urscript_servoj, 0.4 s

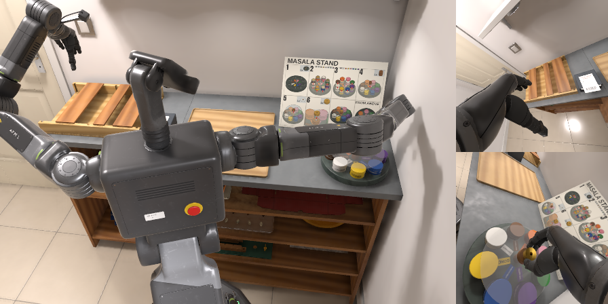R joints 76 101 -97 55 143 -73 -92, 233 -712 110, 0 0 -100, 84 55 -1, 22, tips 15 29 124, 24 66 125, 6 66 125, -10 43 56, -22 42 51. L joints 112 45 -65 90 79 -102 41, 493 242 466, 0 0 -100, -100 2 0, 96, tips 15 12 123, 21 -106 124, 4 -106 125, -13 -107 122, -28 -104 102. Torso joints 342. Base. Camera -759 -55 1053, 74 -12 -66, -20 -98 -5
servoj([1.3307, 1.7578, -1.6849, 0.9554, 2.4913, -1.2690, -1.6126]) # right
rq_move(195) # right
set_thumb([0.015, 0.029, 0.124]) # right
set_index([0.024, 0.066, 0.125]) # right
set_middle([0.006, 0.066, 0.125]) # right
set_ring([-0.010, 0.043, 0.056]) # right
set_little([-0.022, 0.042, 0.051]) # right
servoj([1.9470, 0.7842, -1.1374, 1.5728, 1.3753, -1.7859, 0.7088]) # left
rq_move(0) # left
set_thumb([0.015, 0.012, 0.123]) # left
set_index([0.021, -0.106, 0.124]) # left
set_middle([0.004, -0.106, 0.125]) # left
set_ring([-0.013, -0.107, 0.122]) # left
set_little([-0.028, -0.104, 0.102]) # left
set_torso([0.342])
set_base([0.000, 0.000, 0.0000])

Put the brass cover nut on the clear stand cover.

servoj([1.1216, 1.9919, -1.6009, 1.4497, 2.2501, -0.5890, -0.6845]) # right
rq_move(235) # right
set_thumb([0.018, 0.052, 0.116]) # right
set_index([0.022, 0.054, 0.121]) # right
set_middle([0.005, 0.053, 0.119]) # right
set_little([-0.021, 0.041, 0.052]) # right
servoj([1.9465, 0.7825, -1.1382, 1.5739, 1.3743, -1.7858, 0.7111]) # left
